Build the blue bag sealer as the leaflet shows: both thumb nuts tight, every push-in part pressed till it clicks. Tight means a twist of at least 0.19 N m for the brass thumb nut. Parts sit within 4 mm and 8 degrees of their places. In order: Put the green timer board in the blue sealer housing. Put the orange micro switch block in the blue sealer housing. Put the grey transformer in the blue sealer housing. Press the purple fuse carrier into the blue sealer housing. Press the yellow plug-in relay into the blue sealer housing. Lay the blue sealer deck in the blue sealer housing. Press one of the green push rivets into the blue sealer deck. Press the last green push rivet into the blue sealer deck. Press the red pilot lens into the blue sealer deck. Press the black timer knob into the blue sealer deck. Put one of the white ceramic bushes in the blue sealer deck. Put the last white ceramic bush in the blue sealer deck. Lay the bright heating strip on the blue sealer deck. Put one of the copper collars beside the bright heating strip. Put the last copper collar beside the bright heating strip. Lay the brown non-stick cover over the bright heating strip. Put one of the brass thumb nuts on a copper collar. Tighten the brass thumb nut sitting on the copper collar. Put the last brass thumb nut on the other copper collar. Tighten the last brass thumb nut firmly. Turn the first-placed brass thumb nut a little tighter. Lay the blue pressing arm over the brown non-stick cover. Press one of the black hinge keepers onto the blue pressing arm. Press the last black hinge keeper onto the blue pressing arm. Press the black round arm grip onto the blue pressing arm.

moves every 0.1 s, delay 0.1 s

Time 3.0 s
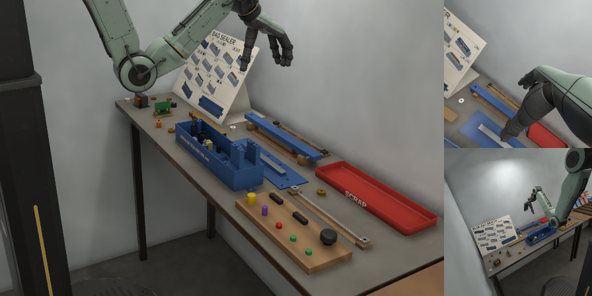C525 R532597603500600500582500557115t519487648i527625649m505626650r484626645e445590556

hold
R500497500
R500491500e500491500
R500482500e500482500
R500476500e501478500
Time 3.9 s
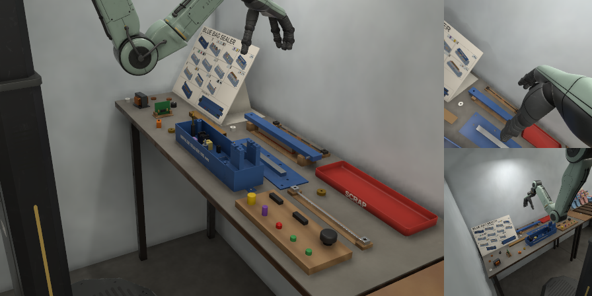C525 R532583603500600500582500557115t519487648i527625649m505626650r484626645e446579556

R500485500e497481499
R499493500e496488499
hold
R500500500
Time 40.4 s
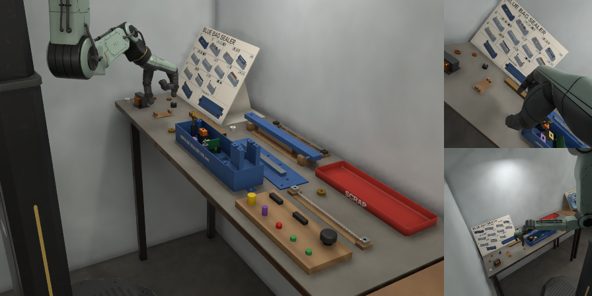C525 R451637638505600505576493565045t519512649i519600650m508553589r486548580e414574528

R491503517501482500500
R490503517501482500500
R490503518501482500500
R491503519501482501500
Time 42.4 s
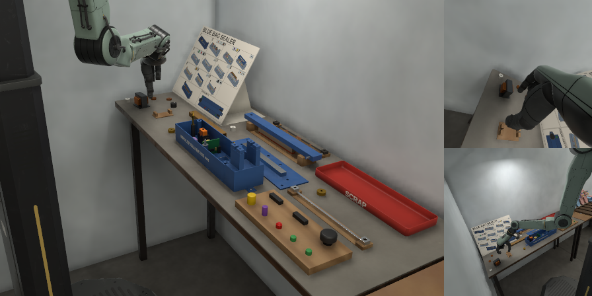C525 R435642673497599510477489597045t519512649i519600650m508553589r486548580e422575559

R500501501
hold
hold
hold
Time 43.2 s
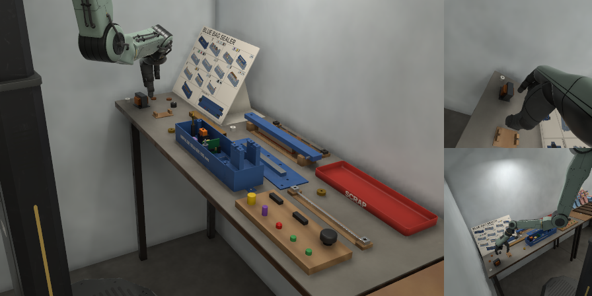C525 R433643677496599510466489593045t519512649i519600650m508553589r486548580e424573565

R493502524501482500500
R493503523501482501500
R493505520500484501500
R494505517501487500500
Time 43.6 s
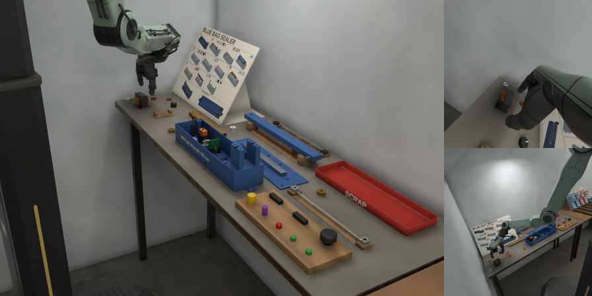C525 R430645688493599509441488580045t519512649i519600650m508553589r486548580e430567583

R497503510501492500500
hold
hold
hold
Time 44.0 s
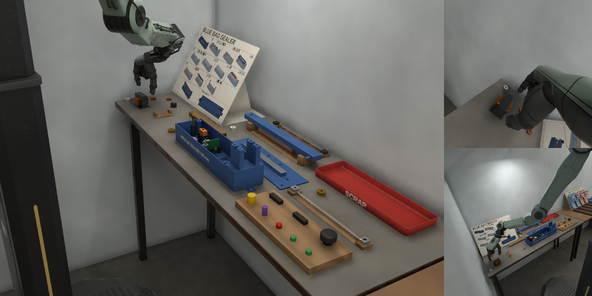C525 R428647693492599509431488571045t519512649i519600650m508553589r486548580e433562593

hold
hold
R493507498499498500500
R486512496499497500500
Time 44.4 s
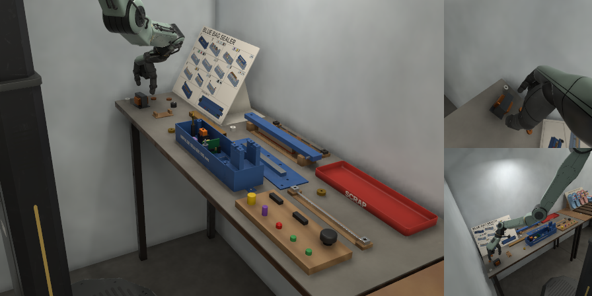C525 R428647693492599509431488572045t519512649i519600650m508553589r486548580e433562593

R489513497500498500500
R495512498
R499510499
R500509500t500504500i500499500
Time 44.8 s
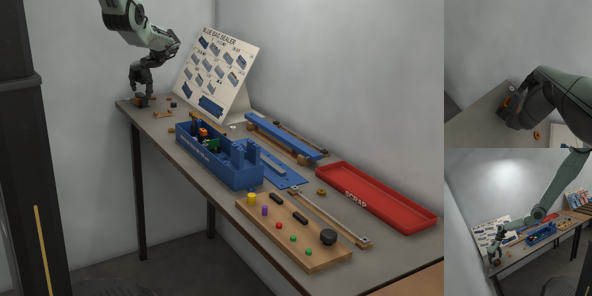C525 R424652691491599508429488570045t519512649i519600650m508553589r486548580e432561595

R501506500t500507500i500495500
R500503500t500510500i500492500
R500501500t500511500i500489500
Rt500499500i500499500
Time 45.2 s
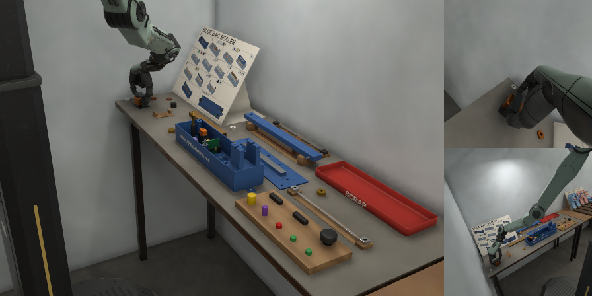C525 R424655691491599508429488570037t519518649i519596650m508553589r486548580e433559597

R500500500t501505499i501496499m500500499r500500499
Rt501514498i502487498m500499496r500500496
Rt502523496i503479496
Rt501521496m500500496r500500496
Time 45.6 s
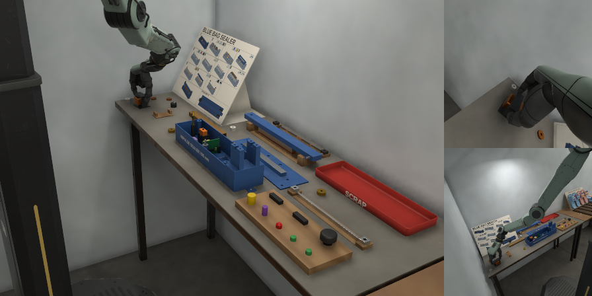C525 R424655691491599508429488570033t520520649i520592650m508552587r486548578e433559597

Rt501525495i502477496m500500496r500500497
Ri502477496m500500496r500500497
Rm500500496r500501497
Rm500500496r500501497
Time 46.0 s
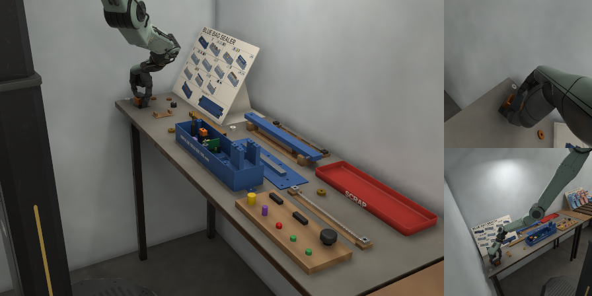C525 R424655691491599508429488570031t519521649i519591650m508552582r486548574e433559597

hold
Rm500500496r500501497
hold
R500499500
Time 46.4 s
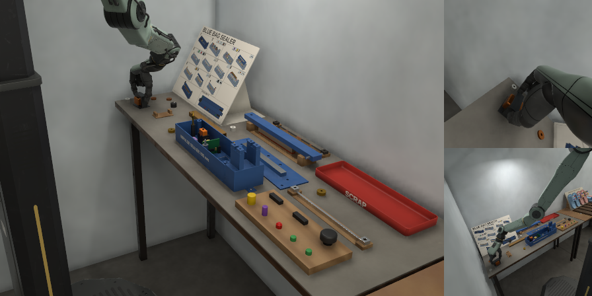C525 R424655691491599508429488570032t519521649i519591650m508552578r486550570e433559597

Rm500502499r500501498
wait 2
R500489500
R501480500
R503473498500502500500
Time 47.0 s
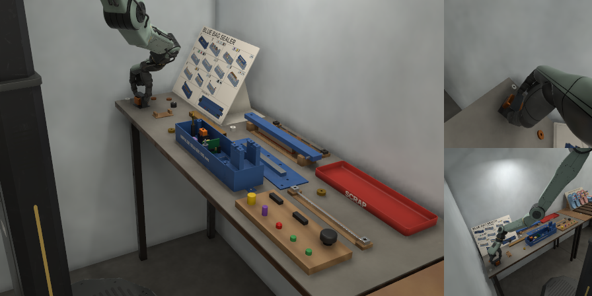C525 R424654691491599508429488570033t519521649i519591650m508554576r486551568e432560596

R506470494500506500500
R511477488500511500500
R516487484500516500500
R519493482500518500500
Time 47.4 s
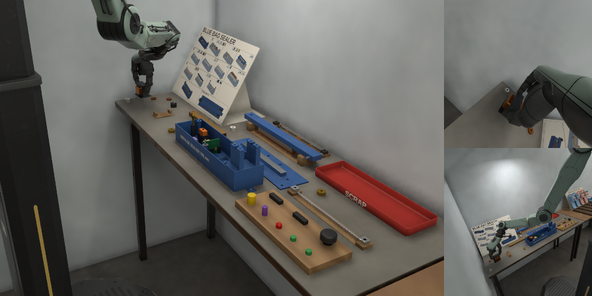C525 R427643689492599509436488576033t519521649i519591650m508554576r486551568e430567585

R519493482500518500500
R519493482500518500500
R518492482500518500500
R518492482500518499500
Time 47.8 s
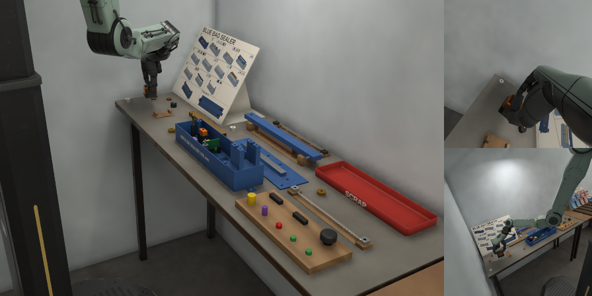C525 R436641681495599510460488591033t519521649i519591650m508554576r486551568e426572570

R519493482500518499500
R519493483500519500500
R518493483500519500500
R518493482500518499500
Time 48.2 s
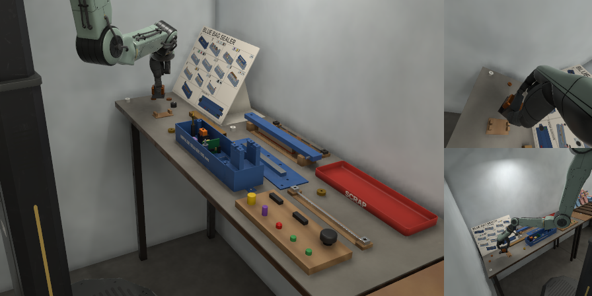C525 R444638673498599512487488598033t519521649i519591650m508554576r486551568e422575558

R519492482500518499500
R518492482500518499500
R518492482500518499500
R517493481500518499500
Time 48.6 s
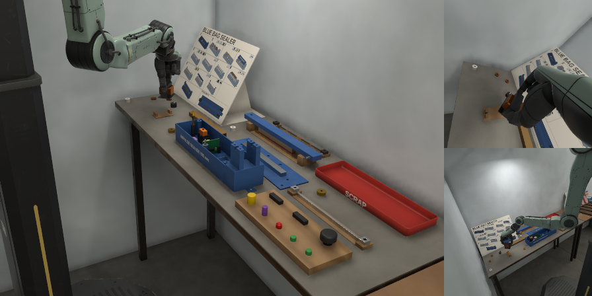C525 R453635665501599512515488598033t519521649i519591650m508554576r486551568e419576549

R517493480499518500500
R517493479499518500500
R517493479499519499500
R516493479500519499500
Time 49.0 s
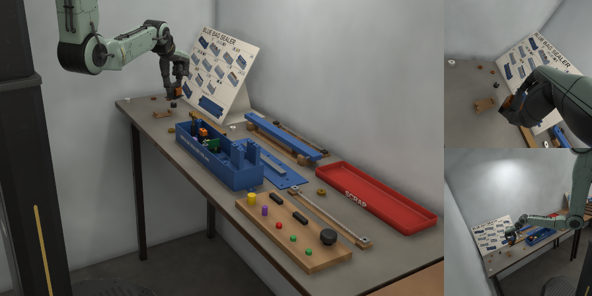C525 R461633656504599511542489590033t519521649i519591650m508554576r486551568e416576542

R515493478500518499500
R515492477499518499500
R515493477499518499500
R515493477499518499500
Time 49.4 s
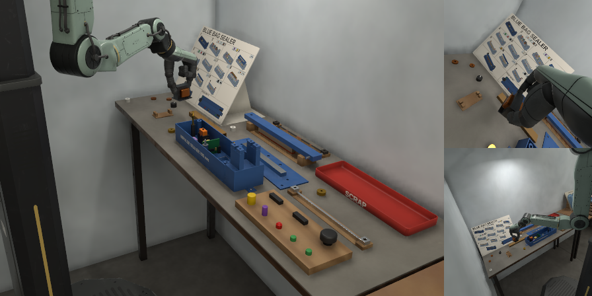C525 R468630647507599510566488574033t519521649i519591650m508554576r486551568e414575536

R515493476499518500500
R515493475499519500500
R515493475499519499500
R514493475498518499500
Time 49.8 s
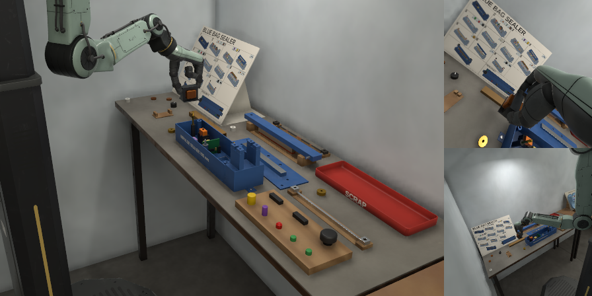C525 R475627636509599508584488552033t519521649i519591650m508554576r486551568e412575533

R514493474498518500500
R514494473499519500500
R513495472499519500500
R512497472499518500500
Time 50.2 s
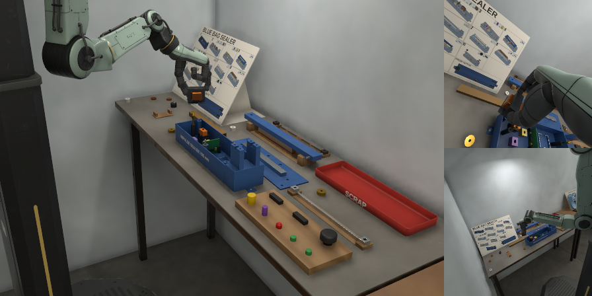C525 R481625624511599504596489527033t519521649i519591650m508554576r486551568e411575532

R512499471498518500500
R513500471498518500500
R512500471499518499500
R512502470499519500500
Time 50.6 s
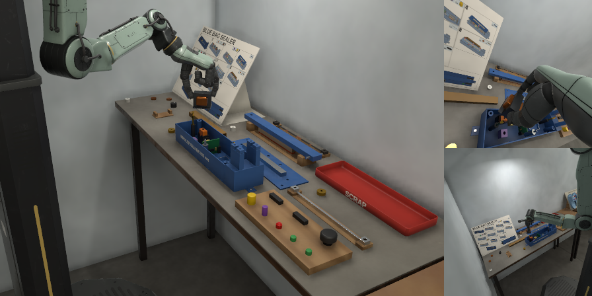C525 R487625612511599501599489499033t519521649i519591650m508554576r486551568e410575531

R512504469499519500500
R511504469498518500500
R511505469498518500500
R511505469499519500500
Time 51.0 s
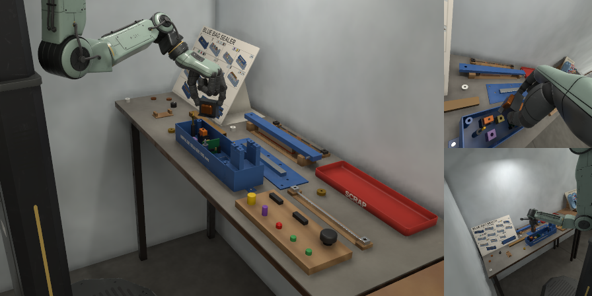C525 R493626598511599498595489471033t519521649i519591650m508554576r486551568e409575532

R511505469499519500500
R512504469499518500500
R512505469499518500500
R511505469499519500500
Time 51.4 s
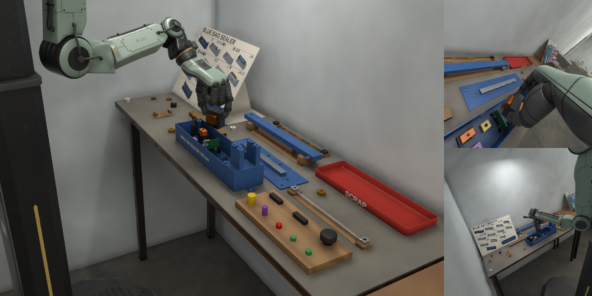C525 R498629584509599495583489445033t519521649i519591650m508554576r486551568e409575535

R510504471499518500500
R506502482498510500500
R502500494498503500500
hold
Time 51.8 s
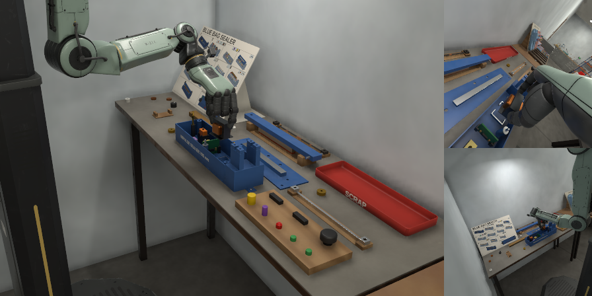C525 R502632572508599492568489428033t519521649i519591650m508554576r486551568e410575538

hold
hold
hold
R503504492500505500500
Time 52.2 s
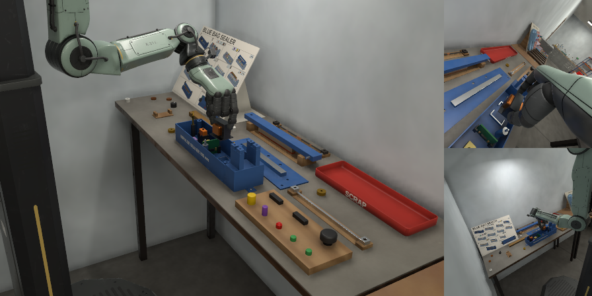C525 R502632572508599491568488427033t519521649i519591650m508554576r486551568e410575538

R505512485500509500500
R504520488500507500500
R502525496
R500525500
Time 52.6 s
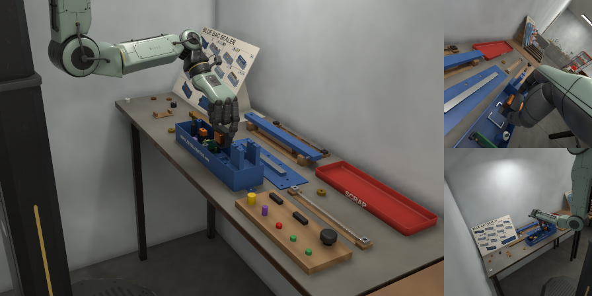C525 R504638568507599491561489422033t519521649i519591650m508554576r486551568e412576540

R499521500
R499514500
R499507500
R500502500
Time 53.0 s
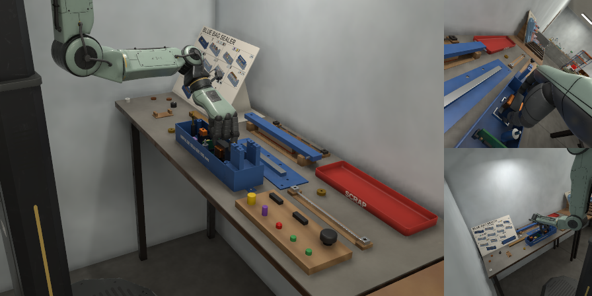C525 R504648568507599490561488422033t519521649i519591650m508554576r486551568e413576541

hold
hold
hold
hold
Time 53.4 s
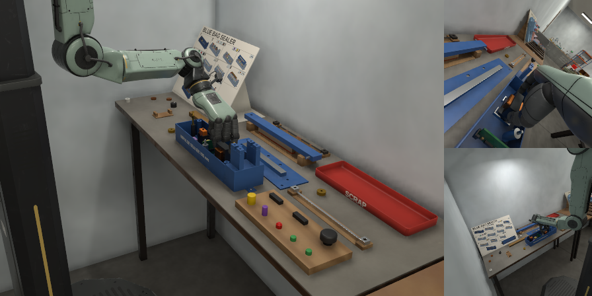C525 R504649568507599491561488422033t519521649i519591650m508554576r486551568e413576541

R497498501500500494500
R496498501499501489500
R496499500498501490500
R497500500499500493500
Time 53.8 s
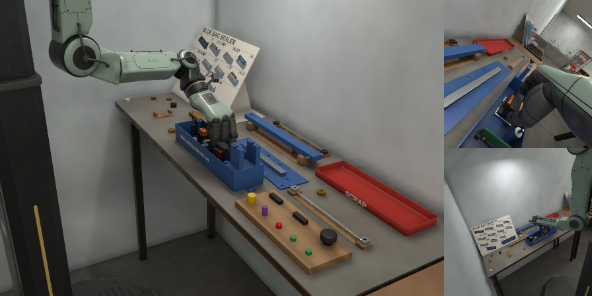C525 R503649568515598490559483421033t519521649i519591650m508554576r486551568e412576539

R499501500
R500502500
R500502500
R499502500
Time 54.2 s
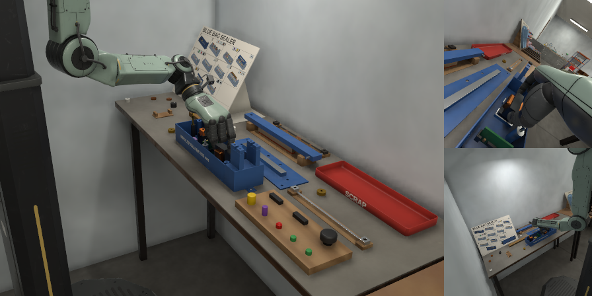C525 R503650568521597489558478422033t519521649i519591650m508554576r486551568e411575538

R498501500
R498499501
R497499501
R497499501
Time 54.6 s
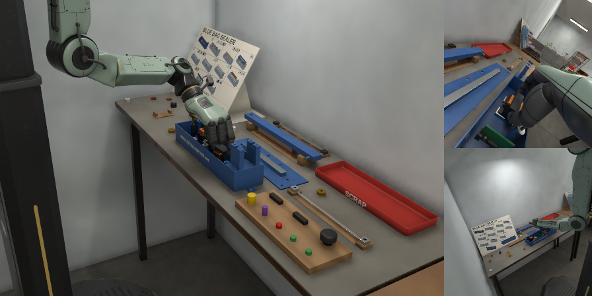C525 R503651568521597489558479422033t519521649i519591650m508554576r486551568e411575538

R497498501
R497498500
R498499500500500501500
R499500501
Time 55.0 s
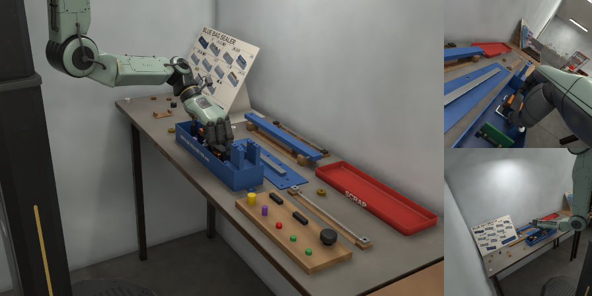C525 R502651568521597489558478422032t519521649i519591650m508554576r486551568e411575538

R500501501500500502500
R500501501501500503500
R501501500501500503500
R502501500501500504500
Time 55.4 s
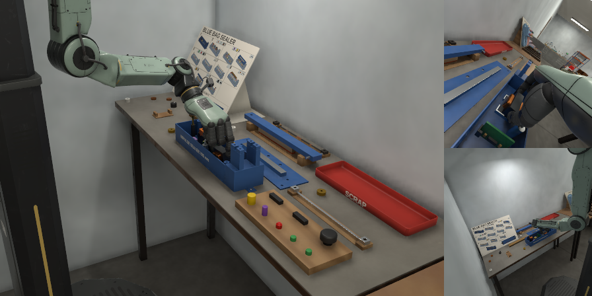C525 R502652568519598489558480421032t519522649i519591650m508554576r486551568e411575539

R503501499501500505500
R503501499501500505500
R503501499501500505500
R503501499501500504500
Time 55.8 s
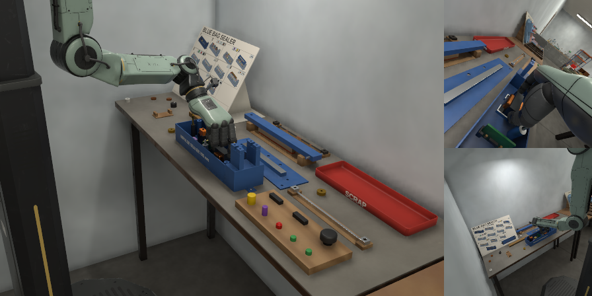C525 R503653568512599491560485421032t519521649i519591650m508554576r486551568e413576541

R503499499500500502500
R501500500
hold
hold
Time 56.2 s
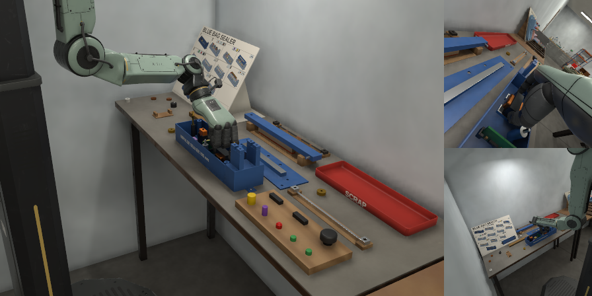C525 R504654568508599491560488421032t519522649i519591650m508554576r486551568e414576542

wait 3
R500502500t502512498i502488498
Rt500499500i500499500
Ri500501500
R500501500t500499500
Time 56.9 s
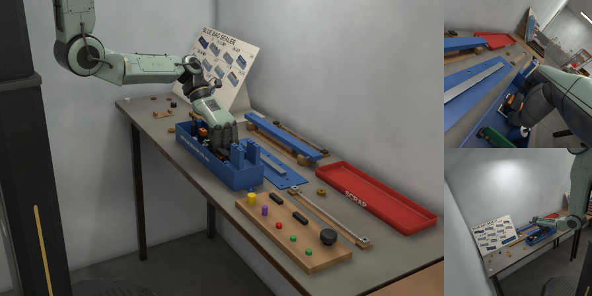C525 R504654568508599491560488421033t519521649i519592650m508554576r486551568e414576542

Ri500501500
Rt500499500
Rt500496500i500504500
Rt500495500i500504500
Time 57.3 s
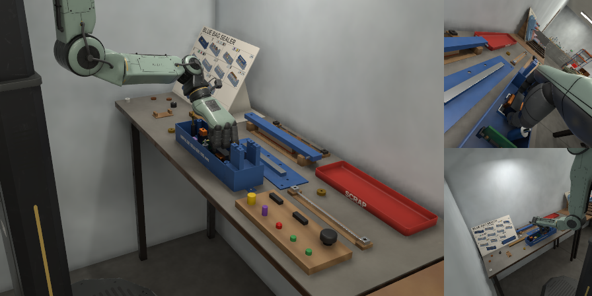C525 R504654568508599491560488421036t519519649i519594650m508554576r486551568e414576542

Rt500497500i500504500
Ri500504500
R500492499
R500478499i500504500
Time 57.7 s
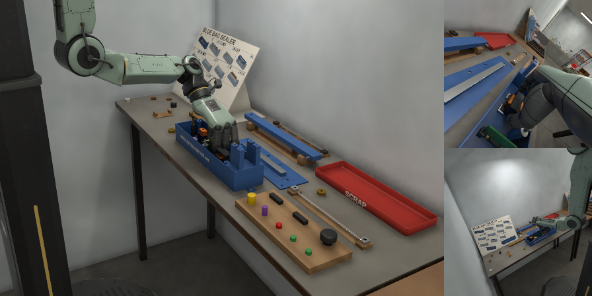C525 R504654568508599491560488421041t519515649i519597650m508554576r486551568e414576542

R500469499i500500499m500500501r500500501
R500467500i500499500m500499503r500499503
R500470500t500501500i500497500m500499506r500498505
R500474500m500499507r500499506
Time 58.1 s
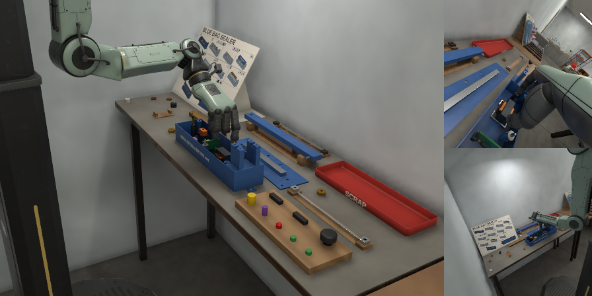C525 R504640568509599491560488421041t519515649i519598650m508554578r486550569e412576540

R500481500m500500507r500499507
R501488501m500500506r500499506
R500494500m500500505
R500497500r500500503
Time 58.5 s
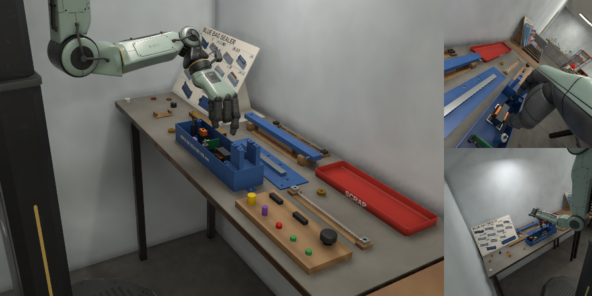C525 R504633568508599491560488421040t519516649i519596650m508553587r486548578e411576540

Rm500500502
Rr500500501
hold
B496500500
B485500500
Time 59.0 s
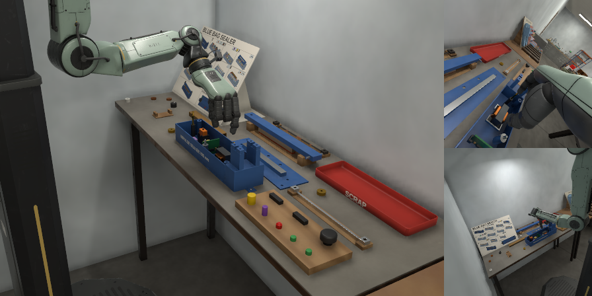C525 R504633568508599491560488421039t519516649i519596650m508553589r486548580e411576539

B471500500
B462500500
B461500500
B468500500
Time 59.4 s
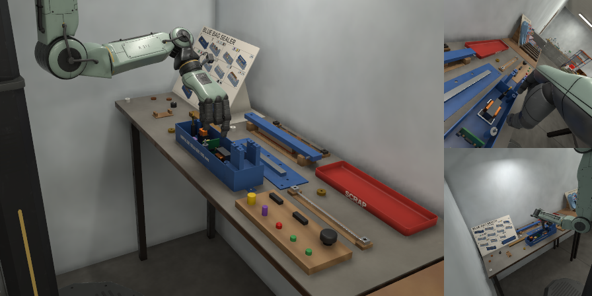C525 R495633562508599491560488421039t519516649i519596650m508553589r486548580e402576533

B481500500
hold
hold
hold
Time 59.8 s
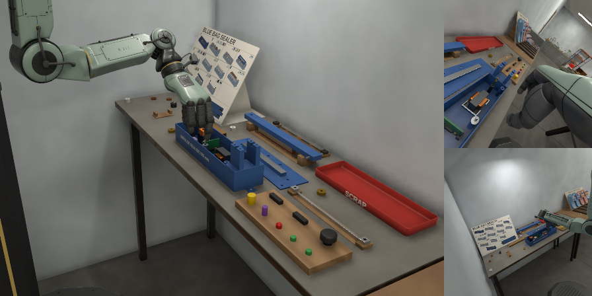C525 R487632556509599491560488421039t519516649i519596650m508553589r486548580e394575528

hold
hold
hold
hold
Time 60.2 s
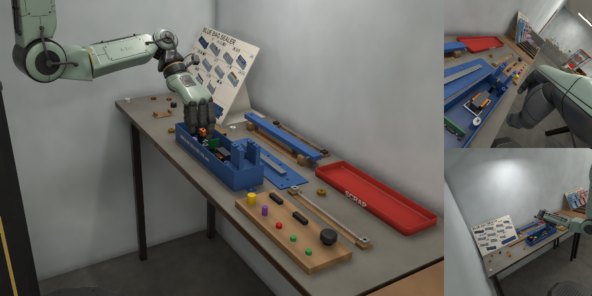C525 R487633556508599491560488421039t519516649i519596650m508553589r486548580e395576528

hold
R511504483501499501500t500503500i500496500
R521508464501498501500t500507500i500493500
R525510457502498501500t500510500i500490500
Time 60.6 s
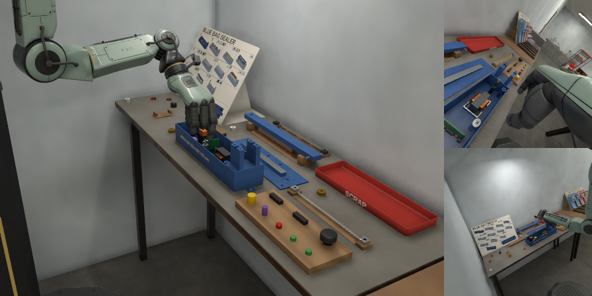C525 R489633554508599492561489421039t519516649i519595650m508553589r486548579e394575528

R526509458502498501500t501511500i501489500
R526509459501497501500t501510500i501493500
R526509459500497501500t501508500i501494500
R525509459500498501500t500502500i500496500
